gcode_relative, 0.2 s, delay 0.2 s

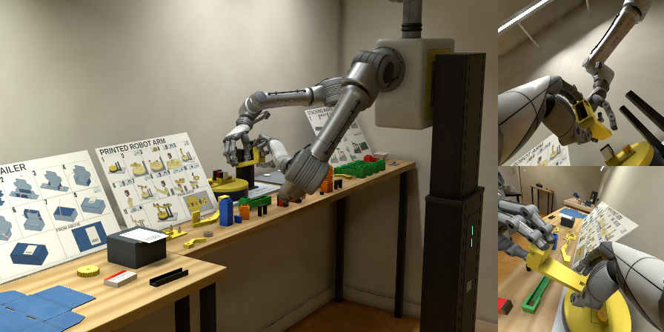R 626 156 149, -30 17 -94, 19 97 11, 46, tips 14 20 134, 26 81 136, 6 82 136, -11 44 71. L 535 170 189, 95 -15 -29, -27 15 -95, 52, tips 13 -15 134, 26 -83 136, 7 -83 135, -11 -47 60. Base. Camera -759 2057 604, 57 -80 -20, -82 -58 0

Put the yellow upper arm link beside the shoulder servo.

T1 G91 G1 X5.7 Y-11.3 Z26.9 A-0.3 B-0.5 C-1.5 S45.8
T2 G91 G1 X0.0 Y0.0 Z0.0 A0.0 B0.0 C0.0 S37.4
